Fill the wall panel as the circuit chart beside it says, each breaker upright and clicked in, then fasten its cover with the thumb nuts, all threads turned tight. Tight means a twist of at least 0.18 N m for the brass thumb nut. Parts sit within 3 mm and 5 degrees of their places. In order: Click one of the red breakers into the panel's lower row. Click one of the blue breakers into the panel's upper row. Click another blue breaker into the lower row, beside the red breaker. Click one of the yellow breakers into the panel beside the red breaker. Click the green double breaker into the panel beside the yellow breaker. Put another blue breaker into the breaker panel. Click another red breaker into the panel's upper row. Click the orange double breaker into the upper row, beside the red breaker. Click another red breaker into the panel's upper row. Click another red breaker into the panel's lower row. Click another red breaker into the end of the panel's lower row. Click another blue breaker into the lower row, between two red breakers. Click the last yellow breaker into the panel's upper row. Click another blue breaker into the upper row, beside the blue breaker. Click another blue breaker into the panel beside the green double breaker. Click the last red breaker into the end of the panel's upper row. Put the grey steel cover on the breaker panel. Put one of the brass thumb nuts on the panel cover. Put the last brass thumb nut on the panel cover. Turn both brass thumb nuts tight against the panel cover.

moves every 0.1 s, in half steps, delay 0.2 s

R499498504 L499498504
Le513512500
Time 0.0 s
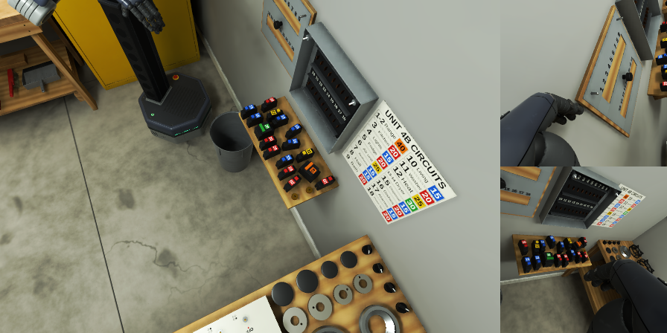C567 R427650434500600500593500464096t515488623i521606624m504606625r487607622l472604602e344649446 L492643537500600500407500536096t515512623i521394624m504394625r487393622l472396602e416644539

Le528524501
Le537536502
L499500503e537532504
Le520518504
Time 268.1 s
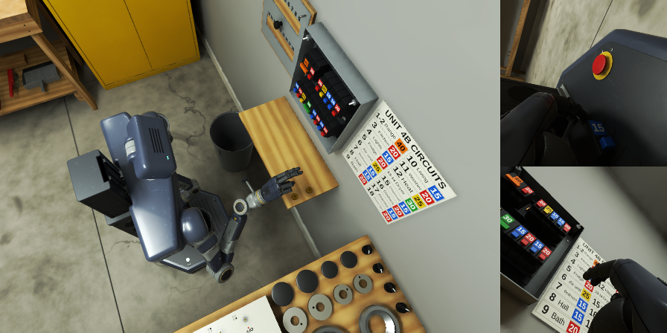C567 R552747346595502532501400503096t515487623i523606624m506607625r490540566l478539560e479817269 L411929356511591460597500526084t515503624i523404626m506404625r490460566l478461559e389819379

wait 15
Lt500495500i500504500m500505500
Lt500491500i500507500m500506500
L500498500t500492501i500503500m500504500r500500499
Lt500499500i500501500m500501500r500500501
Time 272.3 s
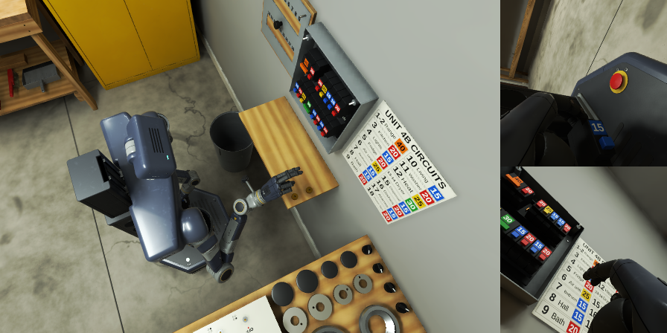C567 R552747346595502532501400503096t515487623i523606624m506607625r490540566l478539560e479817269 L412910364511591460597500526069t515494625i524410626m507410625r490458556l478458551e379814375

hold
L498498501
hold
L500500500
hold
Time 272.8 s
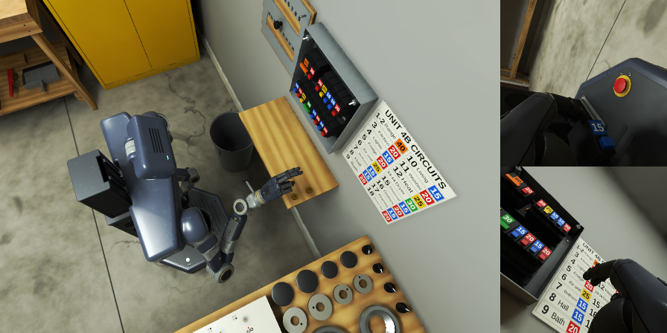C567 R552747346595502532501400503096t515487623i523606624m506607625r490540566l478539560e479817269 L412907365511591460597500526069t515494625i524410626m507410625r490458556l478458551e377812373

hold
L500502500
hold
hold
hold
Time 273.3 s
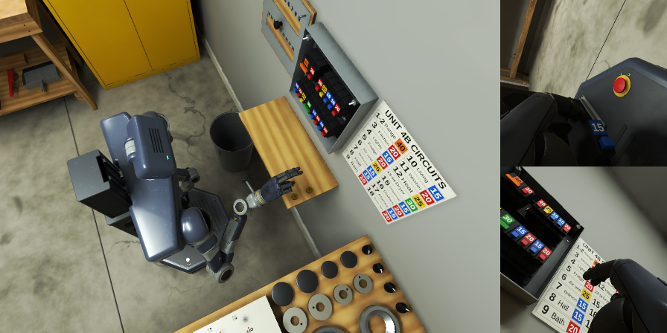C567 R552747346595502532501400503096t515487623i523606624m506607625r490540566l478539560e479817269 L412907365511591460597500526069t515494625i524410626m507410625r490458556l478458551e378813373

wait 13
L500498500
R497494499 L500494500
R497486499e501486497 L499488498e500488500
R498480501e499476496 L499480498e501478502
R498474501e497470499 L500474500e501472502
R500468500e498468501 L498468501e500468500
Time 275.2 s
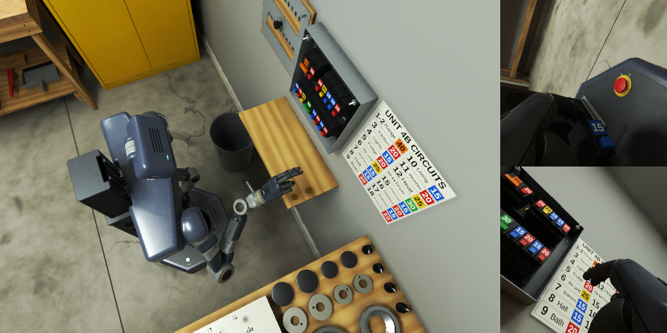C567 R551746346595502532501400503096t515487623i523606624m506607625r490540566l478539560e479816269 L412906365511591460597500526069t515494625i524410626m507410625r490458556l478458551e377812373

R500460500e500462500 L498460501e499462498
R498454501e504458501 L500454500e499458498
R498448501e508458504 L500450500e497456497
R498448501e506460504 L498450501e495456498
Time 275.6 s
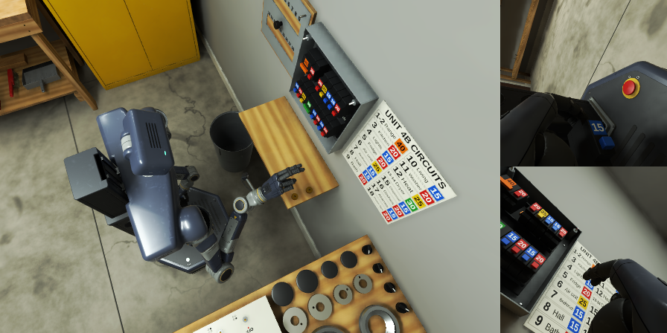C567 R552738346595502532501400503096t515487623i523606624m506607625r490540566l478539560e479809269 L412899365511591460597500526069t515494625i524410626m507410625r490458556l478458551e377804373

R498454501e501460502 L500456500e498458501
R498456501e500458500 L500458500e500458500
R497458499e499458498 L500458500e500458500
R497458499e499460498 L500458500e500460500
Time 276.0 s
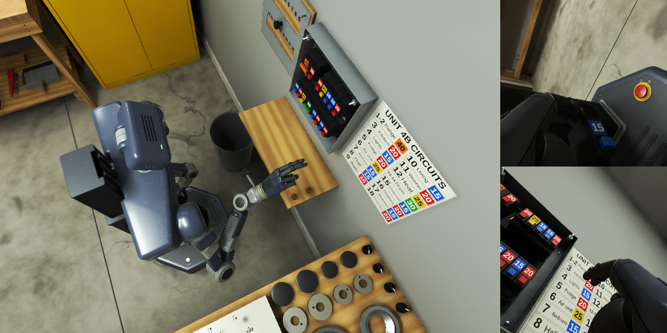C567 R552728346595502533501400503096t515487623i523606624m506607625r490540566l478539560e481800269 L412888365511591460597500526069t515494625i524410626m507410625r490458556l478458551e377794372

R498460501e497460499 L500462500e500460500
R498460501e497458499 L498460501e500460500
R498458501e500460500 L498456501e500458500
R498458501e500460500 L500458500e500460500
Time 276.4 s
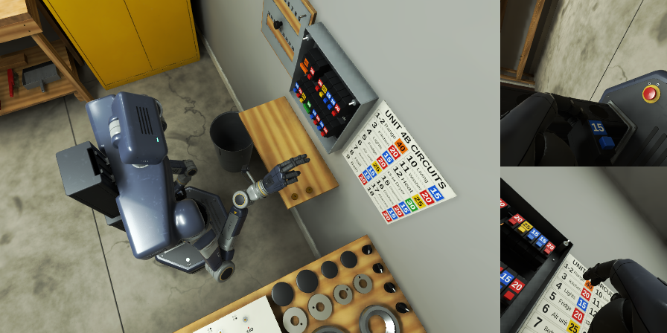C567 R552718346595502533501400503096t515487623i523606624m506607625r490540566l478539560e481790269 L412879365511591460597500526069t515494625i524410626m507410625r490458556l478458551e377785372

R498456501e500460500 L500458500e500460500
R498458501e497458499 L500460500e500460500
R497456499e499458498 L498458501e500458500
R499458498e499458498 L498458501e500458500
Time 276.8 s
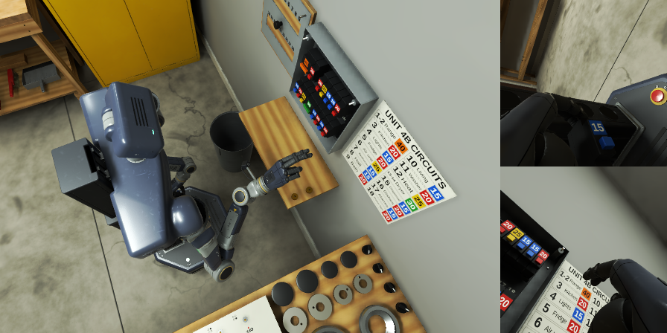C567 R552709346595502532501400503096t515487623i523606624m506607625r490540566l478539560e481781269 L412870365511591460597500526069t515494625i524410626m507410625r490458556l478458551e377776372

R498456501e500458500 L498456501e498458501
R498458501e498458501 L500458500e500458500
R498458501e498458501 L500458500e500458500
R498456501e500458500 L500456500e499458498
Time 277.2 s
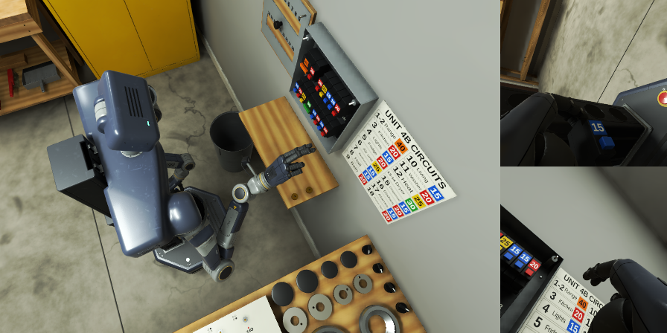C567 R552700346595502532501400503096t515487623i523606624m506607625r490540566l478539560e481772269 L412860365511591460597500526069t515494625i524410626m507410625r490458556l478458551e377767372

R498458501e499458498 L498458501e500458500
R497458499e499458498 L497460499e500458500
R497456499e500460500 L500458500e500458500
R498456501e500460500 L500456500e500458500
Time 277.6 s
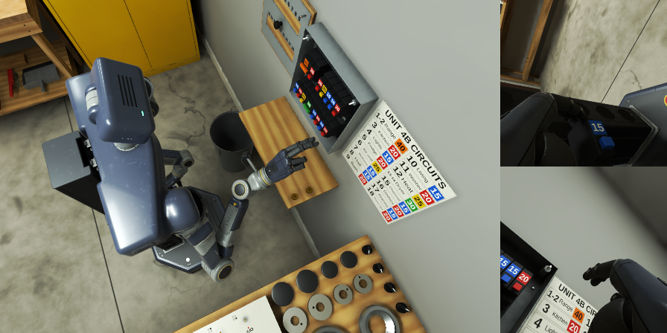C567 R552691346595502533501400503096t515487623i523606624m506607625r490540566l478539560e481763269 L412851365511591460597500526069t515494625i524410626m507410625r490458556l478458551e377757372

R498458501e500458500 L498458501e500458500
R498458501e500458500 L498458501e500458500
R497458499e497458499 L500460500e500458500
R497456499e500458500 L499456498e500458500
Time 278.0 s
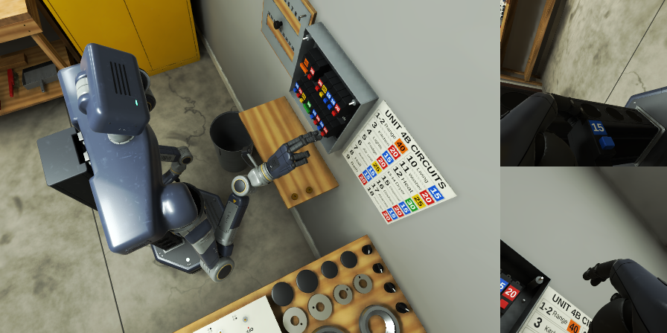C567 R552681346595502533501400503096t515487623i523606624m506607625r490540566l478539560e481753269 L412842365511591460597500526069t515494625i524410626m507410625r490458556l478458551e377748372

R498458501e500460500 L499458498e500458500
R498458501e500460500 L498458501e500460500
R498458501e500460500 L498460501e500460500
R498458501e499460498 L498460501e500460500
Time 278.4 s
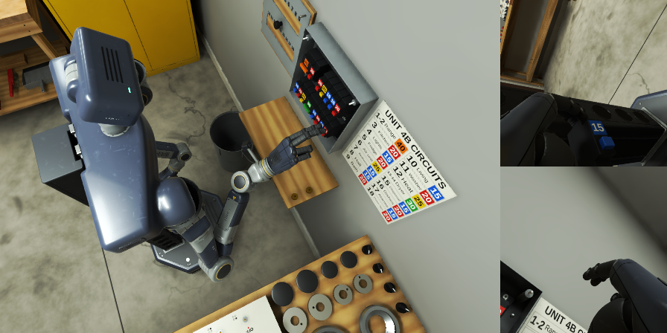C567 R552672346595502532501400503096t515487623i523606624m506607625r490540566l478539560e481744269 L412832365511591460597500526069t515494625i524410626m507410625r490458556l478458551e377739372

R498462501e497460497 L498462501e501460502
R497468499e492460494 L500468500e505462502
R497476499e490466495 L500476500e505470502
R498484501e495480498 L498482501e503480501
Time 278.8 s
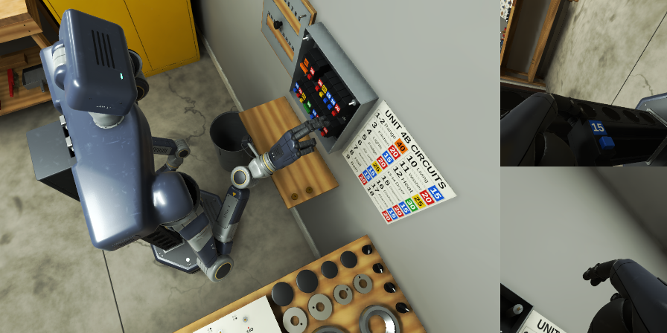C567 R552663346595502533501400503096t515487623i523606624m506607625r490540566l478539560e480735269 L412824365511591460597500526069t515494625i524410626m507410625r490458556l478458551e377730373

R498490501e500492500 L498490501
hold
hold
hold
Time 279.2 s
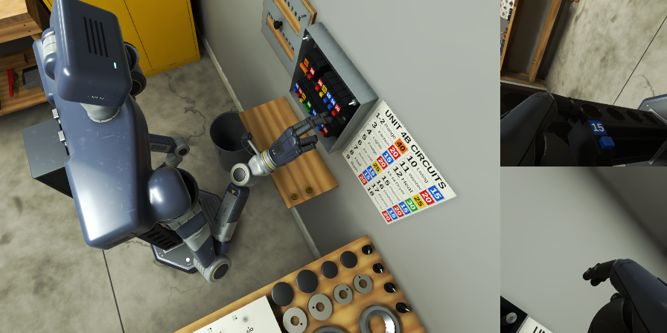C567 R552660346595502532501400503096t515487623i523606624m506607625r490540566l478539560e479730269 L412820365511591460597500526069t515494625i524410626m507410625r490458556l478458551e378725373

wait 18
L502498499
L509496497501502497500
L523494494502504493500
L539492491502504489500e508504493
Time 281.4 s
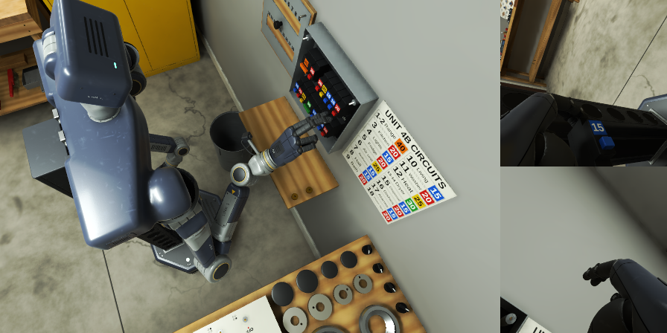C567 R551659346595502532501400503096t515487623i523606624m506607625r490540566l478539560e479730269 L412820365511591460597500526069t515494625i524410626m507410625r490458556l478458551e378725373

L559486488503506484500e513504489
L581478489505510477500e516506492
L602470490505518466500e517508494
L631454495505530447500e517508494
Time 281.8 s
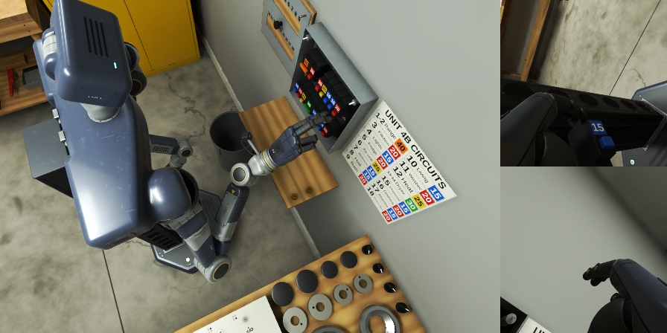C567 R551659346595502532501400503096t515487623i523606624m506607625r490540566l478539560e479730269 L421818363517590461597491522069t515494625i524410626m507410625r490458556l478458551e379726372

L645438503503538435500e516504490
L629434510500540434500e512500485
L599442516497538442500e509498482
L576448518493536449500e511498482
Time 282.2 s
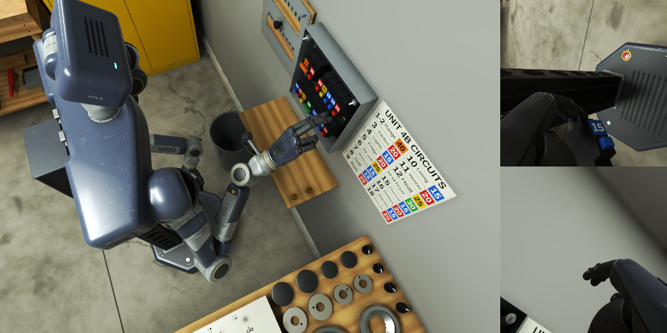C567 R552659346595502532501400503096t515487623i523606624m506607625r490540566l478539560e479730269 L450808362540581458590456501069t515494625i524410626m507410625r490458556l478458551e383728370

L565450522488534453500e516500484
L557452523487532456500e523504488
L553452524486530458500e531510491
L552448527484530461500e540516499
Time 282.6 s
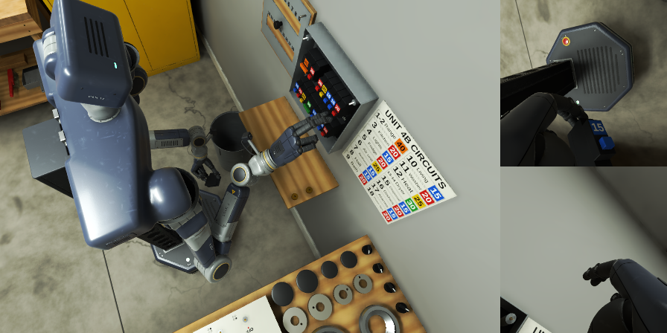C567 R552659346595502532501400503096t515487623i523606624m506607625r490540566l478539560e479730269 L470795365554559441563425483069t515494625i524410626m507410625r490458556l478458551e387728367

L551442531480532460500e551522512
L548438534478534461500e557526529
L542438536477530464500e555526542
L533442535479526471500e548522547
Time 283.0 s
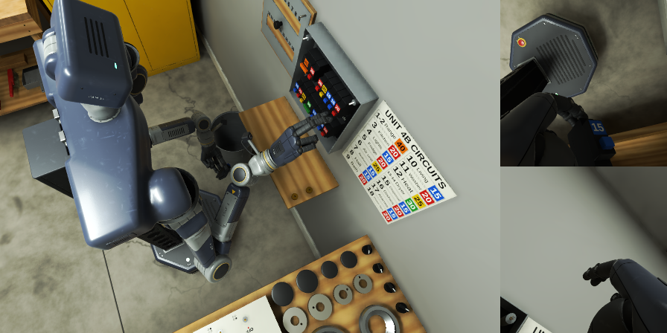C567 R552659346595502532501400503096t515487623i523606624m506607625r490540566l478539560e479730269 L482782371552534422533407482069t515494625i524410626m507410625r490458556l478458551e395731367

L523450530484520478500e537516546
L515460524486516484500e527512541
L508470518489512487500
L505480513493506492500
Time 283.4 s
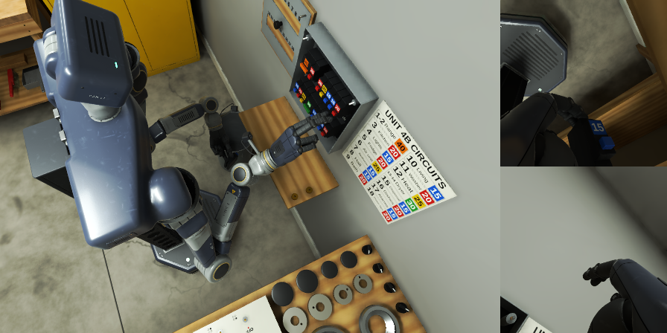C567 R552659347595502532501400503096t515487623i523606624m506607625r490540566l478539560e479730269 L489769378540511409509401492069t515494625i524410626m507410625r490458556l478458551e406736377

L502488506497504497500
L499494503499502498500
hold
hold
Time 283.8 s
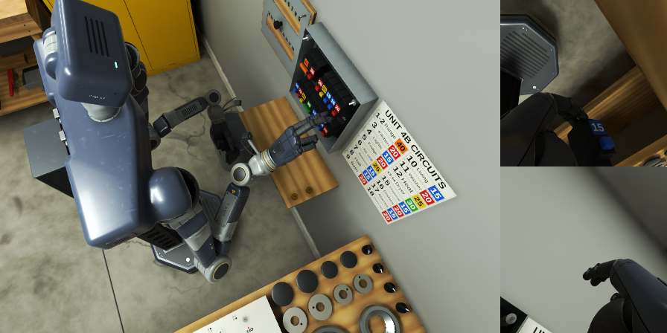C567 R552659346595502532501400503096t515487623i523606624m506607625r490540566l478539560e479730269 L491764381535503406502400497069t515494625i524410626m507410625r490458556l478458551e409737383

Li500517499m499518497r500499499
hold
hold
hold
L496498499
